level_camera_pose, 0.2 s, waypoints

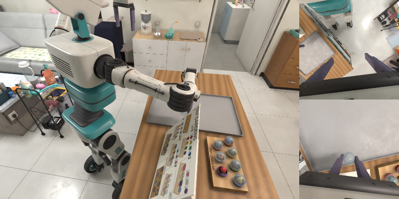R 209 692 737, 1 100 0, 84 -1 -55, 44. L -160 313 1140, 0 100 0, -77 0 64, 128. Base. Camera 781, 0 63 78, 100 0 0
R552673434501600500584499445044 L460578535500600500423500564128 B500500500

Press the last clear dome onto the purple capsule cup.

R564669430499600500581500441034
